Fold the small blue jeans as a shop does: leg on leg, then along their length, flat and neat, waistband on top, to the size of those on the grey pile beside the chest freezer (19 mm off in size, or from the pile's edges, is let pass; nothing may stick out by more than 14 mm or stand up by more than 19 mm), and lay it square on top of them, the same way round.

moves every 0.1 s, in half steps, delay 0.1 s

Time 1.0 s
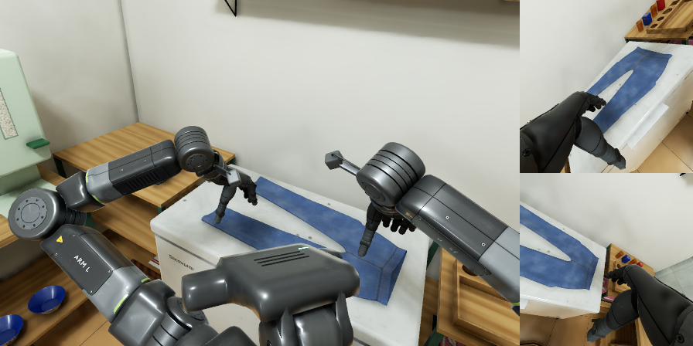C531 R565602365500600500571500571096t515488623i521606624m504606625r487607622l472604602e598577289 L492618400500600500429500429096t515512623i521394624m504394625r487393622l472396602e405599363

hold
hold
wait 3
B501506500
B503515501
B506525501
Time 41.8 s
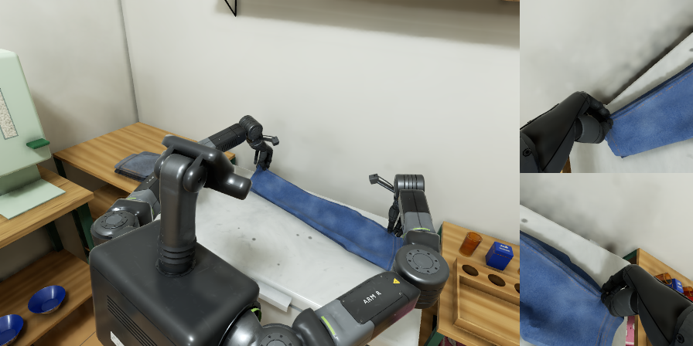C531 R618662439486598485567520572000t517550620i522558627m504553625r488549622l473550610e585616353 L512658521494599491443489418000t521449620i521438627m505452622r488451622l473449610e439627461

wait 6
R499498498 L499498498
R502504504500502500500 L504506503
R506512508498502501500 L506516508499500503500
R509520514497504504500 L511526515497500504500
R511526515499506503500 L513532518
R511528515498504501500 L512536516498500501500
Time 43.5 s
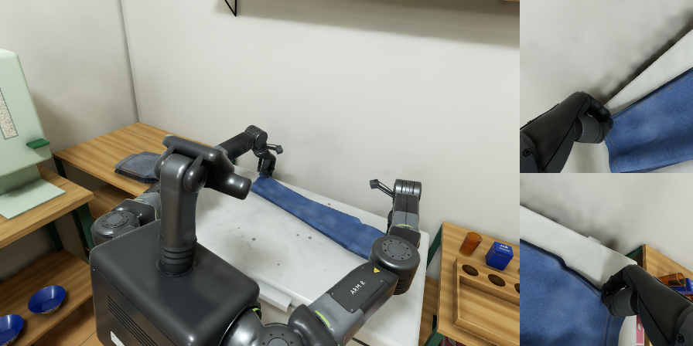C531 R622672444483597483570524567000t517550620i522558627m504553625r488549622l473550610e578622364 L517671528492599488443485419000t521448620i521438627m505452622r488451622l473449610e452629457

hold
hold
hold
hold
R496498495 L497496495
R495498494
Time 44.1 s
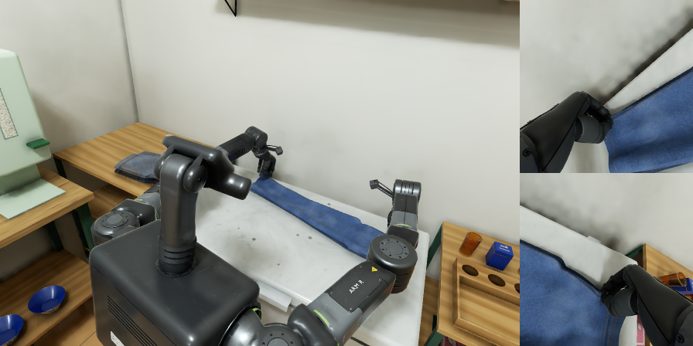C531 R622672445483597483570524567000t517550620i522558627m504553625r488549622l473550610e577622365 L517672528492599488444486419000t521448620i521438627m505452622r488451622l473449610e452629457

hold
hold
hold
R499498498 L499498498
R500498500t503521487i498477490m501493496r500502500l499502500 L500498500t499481489i498526490m500502499r500498500l499498500
R501496502t500499499i499493496m501503499r500508500l499509500 L503496501504500498500t496503501i499511496m499492502r500491500l499491500
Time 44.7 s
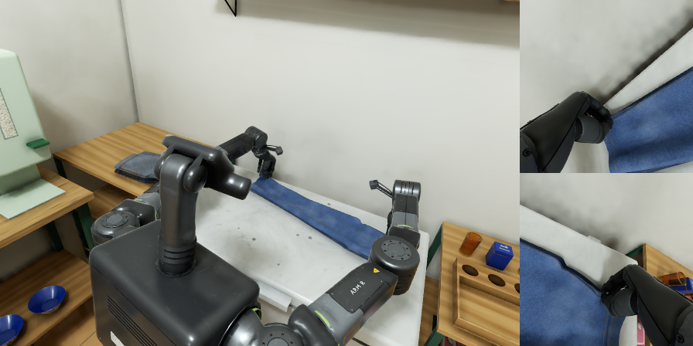C531 R622672444483597483570524567000t517550620i522558627m504553625r488549622l473550610e578622364 L516672528492599488444486419000t521448620i521438627m505452622r488451622l473449610e452629457

R502496504t499488504i501497499m500503501l500508500 L503494501505500497500t492513504i496506498m499491503r500492500l500492500
R502492504t499480504i502503499m500510501r500508499l500510500 L501492502505500496500t492521504i493499498m499486502r500489500l499489500
R502490504t499483504i500500499m500505501r500504500l500504500 L501490502505500496500t494518504i497503498m499491502r500497500l500496500
R501484502t500487501i500507499m500508500r500508500l500507500 L501486502506500495500t498513502i499495500m500492501r500494500l500493500
R500482500t500498500i500502500m500502500r500504500l500503500e453498549 L501482502507500497500t500503500i500497500m500498500r500497500l501497500
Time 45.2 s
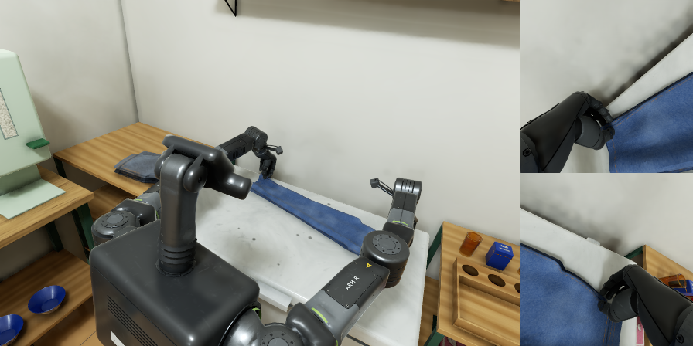C531 R623671446483597483570524567012t515533624i521560625m504561625r488559621l472562610e574622369 L518671529494599491443489418012t515467624i521440625m504439625r488439622l472438610e452629458

R496474497t500495500i500507500m500506500r500508500l500508500e438492556 L500472500507500497500t501505500i501492500m500494500r500492500l501492500
R493472494t500499500i500503500m500502500r500503500l500504500e455488535 L498464496505500496500t501500500i501498500m500499500r500498500l500498500
R500460496505496496500t500493500i500508500m500507500r500508500l501508500e523484483 L495466494503504496500t500505500i500494500m500494500r500494500l500494500
R499468489505492496500t500490500i500510500m500510500r500510500l501510500e570484433 L492470493503506496500t500510500i500490500m500490500r500490500l500490500
R499472483506490495500 L498472490504510498500i500490500
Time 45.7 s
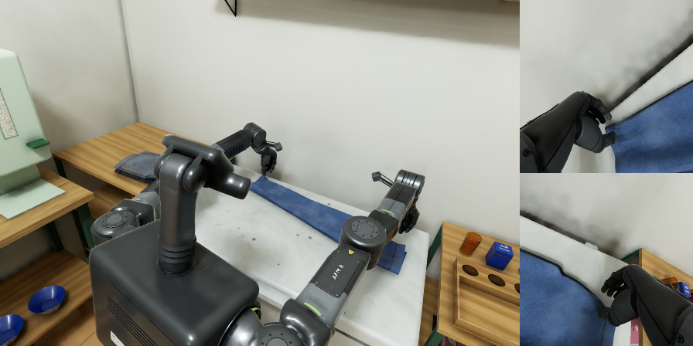C531 R623665447484597484569523568026t515526624i521567625m504567625r487568622l472570610e567619376 L517665530497600496442495418024t515473625i521434625m504433625r488433622l472431610e448628459

R495482480506490495500i500505500 L496476491504510498500
R494474487506488495500 L495476494504512498500
R493468481508486494500 L488472493503516496500
R490452465514480491500 L480462485505524496500
R487446444519474489500 L470456479506530493500e444498509
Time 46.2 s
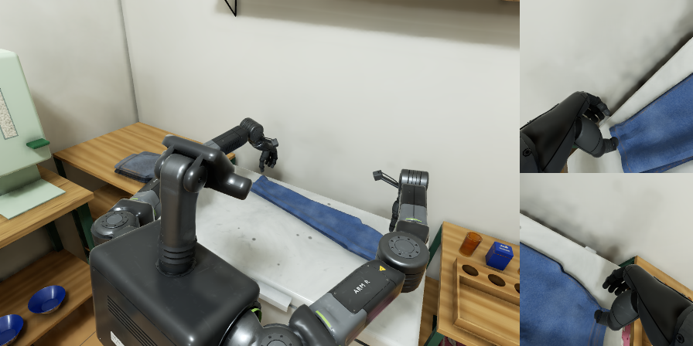C531 R623659444490599487563516576043t515518624i521576625m504576625r487577622l473579610e581615360 L517659528499600499434498424044t515483624i521424625m504424625r488423622l472421610e444628460

R483452433521472488500 L466460470507534492500e436502510
R483468442515476490500 L467472473506528493500
R489484468508486494500 L482486484503516496500
R494494492502494499500
L500502500
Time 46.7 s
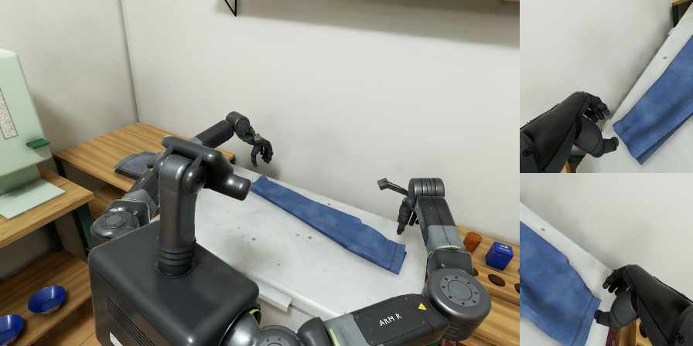C531 R620650432500600500549500587043t515518624i521576625m504576625r487577622l473579610e592613335 L510651523504600504419506441044t515483625i521424625m504424625r488423622l472421610e430628462

hold
L498496496
R498494496
Re500504504 L498494496e505504502
R499496498e503510505 L499496498e506510504
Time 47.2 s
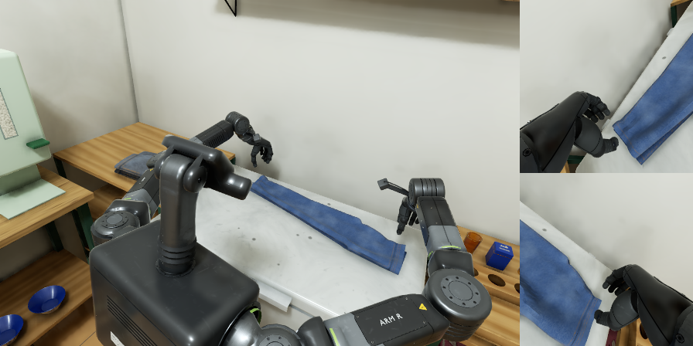C531 R620650433500600500548500588043t515518624i521576625m504576625r487577622l473579610e592613335 L510652524504600503419505441044t515483625i521424625m504424625r488423622l472421610e430628462

Re504516505 Le506514508
R499494498e506520504 Le504516509
Re507522506 L498494496e505520511
Re508526507 L498492496e506524513
Re509530509 Le509528514
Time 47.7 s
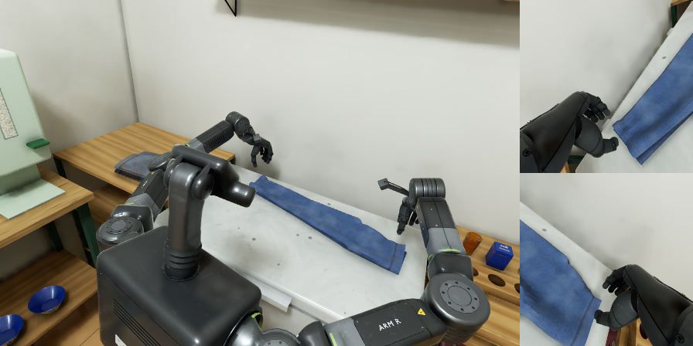C531 R620650433500600500548500588043t515518624i521576625m504576625r487577622l473579610e593617335 L510652524504600503419505441044t515483625i521424625m504424625r488423622l472421610e431632464

R497494499e509532509 L497494499e510530515
Re510534511 Le510530517
Re509536514 Le512532516
Re511536513 Le512532516
R498494496e509536514 L498494496e514532515
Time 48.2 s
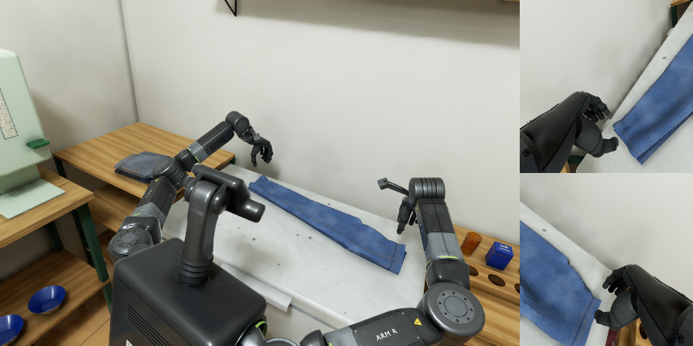C531 R620650433500600500548500588043t515518624i521576625m504576625r487577622l473579610e596625337 L510652524504600503419505441044t515483625i521424625m504424625r488423622l472421610e432639468

Re510536515 Le517532516
R499498498e508534516 L498498496e516530515
Re506532517 Le517526512
R499498498e505528515 L499498498e517522512
Re505526515 Le516520510
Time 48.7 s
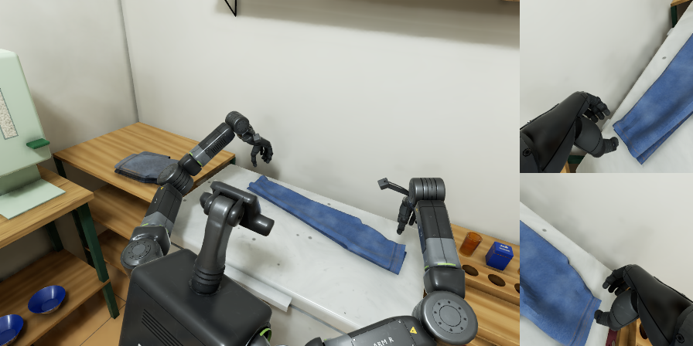C531 R620650433500600500548500588043t515518624i521576625m504576625r487577622l473579610e598633340 L510651524504600503419505441044t515483625i521424625m504424625r488423622l472421610e434647471

R499502498e504522513 Le515518508
R498498501e502514513 L499498498e512512505
R497500499 L499500498
L499502498
hold
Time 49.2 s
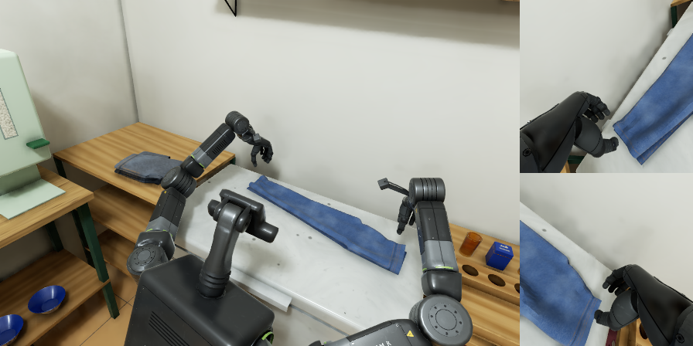C531 R620650433500600500548500588043t515518624i521576625m504576625r487577622l473579610e599637342 L510652524504600503419505441044t515483625i521424625m504424625r488423622l472421610e436651473

hold
R499502498
hold
hold
E497486
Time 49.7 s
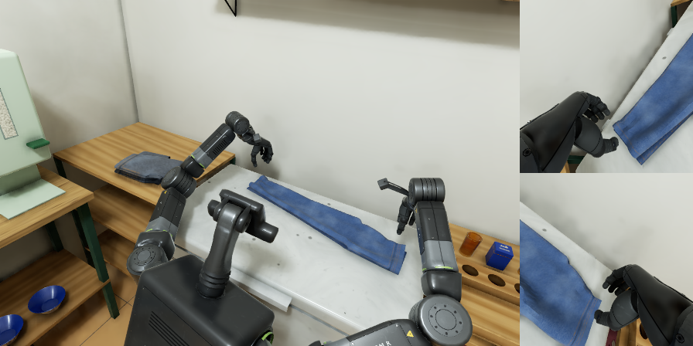C531 R620650433500600500548500588043t515518624i521576625m504576625r487577622l473579610e599637342 L510652524504600503419505441044t515483625i521424625m504424625r488423622l472421610e437650473

E489458
E480425
E474401
E472396
E477413
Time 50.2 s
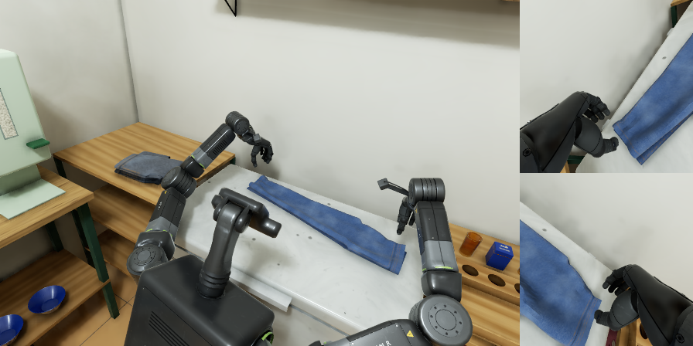C531 R620650433500600500548500588043t515518624i521576625m504576625r487577622l473579610e599637342 L510652524504600503419505441044t515483625i521424625m504424625r488423622l472421610e437651473

E485446
hold
hold
hold
hold
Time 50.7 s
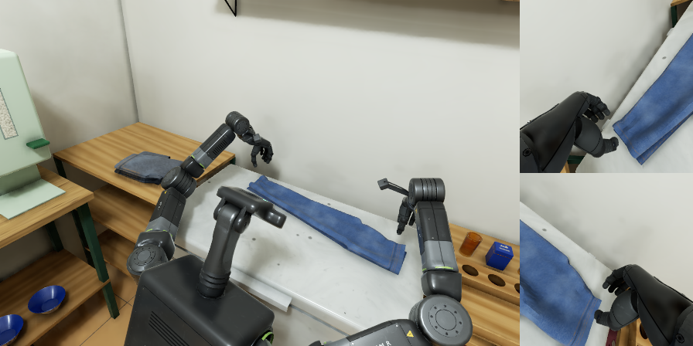C531 R620650433500600500548500588043t515518624i521576625m504576625r487577622l473579610e599637342 L510652524504600503419505441044t515483625i521424625m504424625r488423622l472421610e437651473

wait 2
L498498497503506501500
L498498497504514502500
L496498498507520503500
L497500499507522503500
L498502497508526502500
